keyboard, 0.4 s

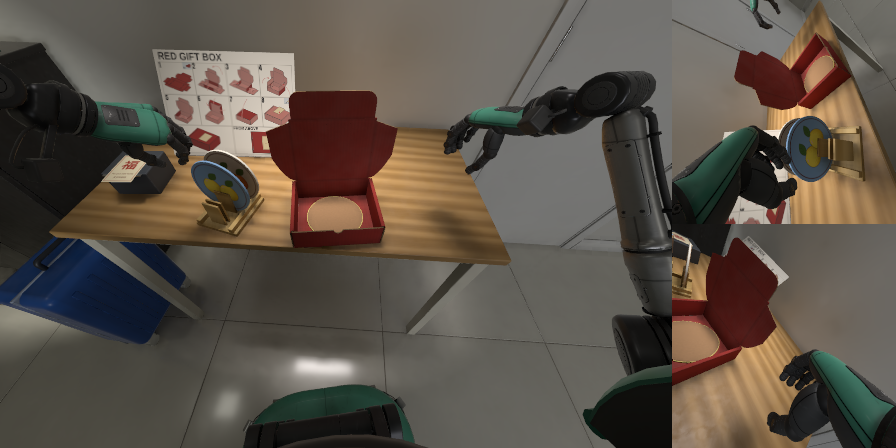R 272 290 423, -9 99 15, -46 -17 87, 47, tips 15 16 124, 21 78 125, 4 77 125, -12 78 121, -28 80 109. L -327 290 397, -18 89 41, -90 2 -44, 21, tips 15 -29 124, 21 -65 125, 4 -65 125, -12 -65 122, -27 -68 109. Base. Camera 1245, 2 77 63, 100 -2 0

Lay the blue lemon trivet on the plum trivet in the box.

L> d27 r5 w9 k5 q14 l3
